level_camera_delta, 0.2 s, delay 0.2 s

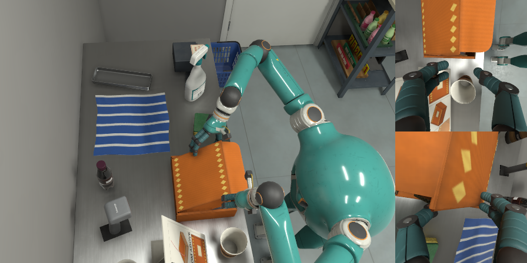R 103 1189 657, -35 81 -47, -76 -54 -36, 70, tips 0 -45 145, 12 43 146, -12 43 146. L 202 1097 420, -21 94 26, 98 19 10, 46, tips 0 32 145, 12 -31 146, -12 -31 146. Base. Camera 1307, 6 85 53, 100 -7 0

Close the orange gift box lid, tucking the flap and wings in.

R499505498500500500498t500501500i500498500m500500500 L508491502499497488500t500500500i500500500m500500500 B500500500
